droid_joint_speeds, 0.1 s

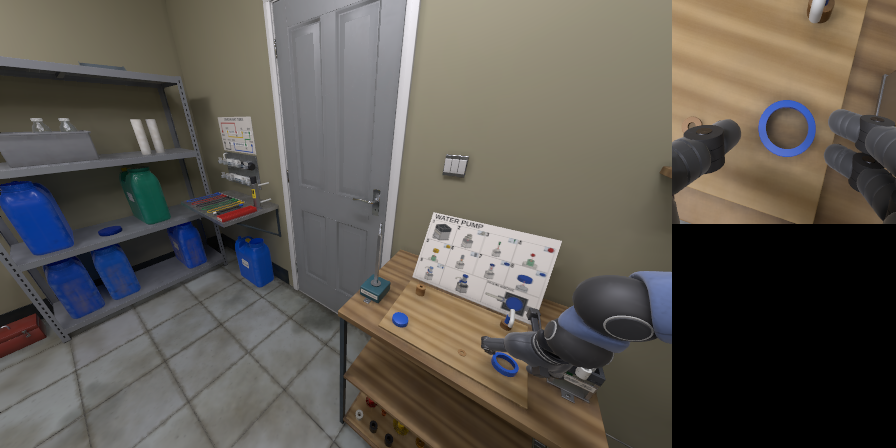R joints 118 27 -127 128 -51 -25 -102, 714 -59 76, 51 15 -85, 27 -96 0, 68, tips 0 -46 177, 15 44 178, -15 45 178. Torso joints 571. Base. Camera 128 54 639, 70 57 -42, 63 -78 -1

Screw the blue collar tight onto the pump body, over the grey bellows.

[-0.01, -0.06, 0.12, -0.51, -0.13, 1.19, -0.24, 0.55, 0.000, 0.000, 0.000, 0.000, 0.000, 0.000, 0.000, 0.000, 0.000, -0.001, 0.000, 0.000, 0.00]
